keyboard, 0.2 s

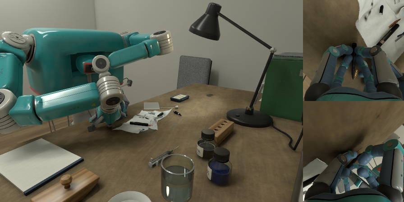R -169 305 678, -22 75 62, -25 -66 71, 5, tips 0 0 123, 19 0 91, 0 19 91, -19 0 91. L -125 294 741, 37 91 -19, 90 -40 -17, 10, tips 0 12 122, 11 0 122, 0 -12 122, -13 0 122. Camera 315, 0 31 95, 100 1 0

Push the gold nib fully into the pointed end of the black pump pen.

L> f2 s1 x10
